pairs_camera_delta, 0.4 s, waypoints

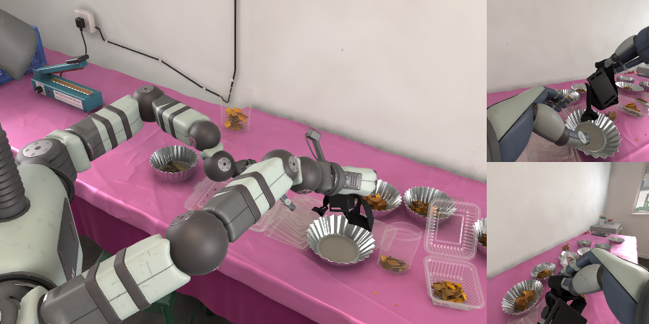R 257 34 1005, 30 7 95, 95 10 -31, 0, tips 12 32 105, 18 42 105, 2 40 106, -10 38 103. L 130 78 1069, 68 73 2, -60 57 -56, 62, tips 13 -2 105, 18 -77 105, 4 -76 105, -11 -78 102. Camera 843, 1 -81 -59

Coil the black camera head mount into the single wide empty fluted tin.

R: position x=+0 y=-1 z=+0 thumb thumb_x=+5 thumb_y=+35 thumb_z=-20 index index_x=-4 index_y=-22 index_z=-12 middle middle_x=+2 middle_y=-11 middle_z=-6 ring ring_x=+0 ring_y=+1 ring_z=+0 | L: position x=+46 y=+31 z=-2 rotation rx=-0.3 ry=-0.1 rz=-0.8 grip=-1 thumb thumb_x=+0 thumb_y=+0 thumb_z=+0 index index_x=+0 index_y=-1 index_z=+0 middle middle_x=+0 middle_y=+0 middle_z=+0 ring ring_x=+0 ring_y=+0 ring_z=+0
